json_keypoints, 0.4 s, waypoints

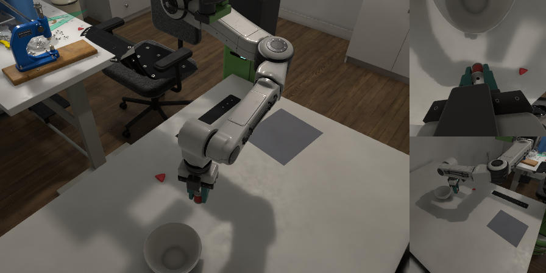R 687 376 914, -1 0 -100, 38 -93 0, 27. Camera 1110 760 1690, -55 -47 -70, -65 76 0
{"arm": {"points": [687.1, 376.7, 1033.5, 677.7, 397.7, 913.5, 695.4, 354.6, 913.6]}}

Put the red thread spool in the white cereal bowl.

{"arm": {"points": [810.7, 402.2, 1023.1, 805.8, 411.2, 903.1, 815.2, 393.5, 903.0]}}
